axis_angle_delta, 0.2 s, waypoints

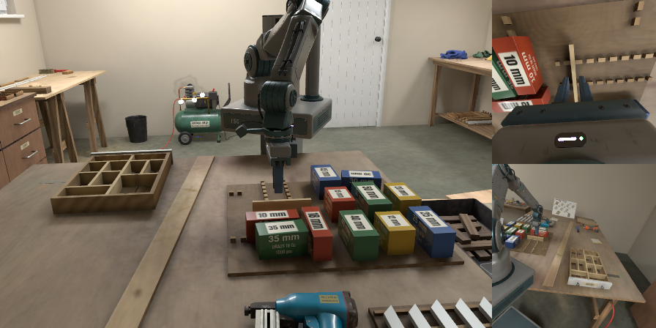R 591 251 88, 0 0 -100, -89 -46 0, 19. Base. Camera 1478 576 485, -86 -39 -34, -41 91 -3

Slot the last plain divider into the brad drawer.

position: 0.1 -0.1 -1.6; rotation: -0.04 0.05 -1.00 0.5
base: 0.0 0.0 0.0
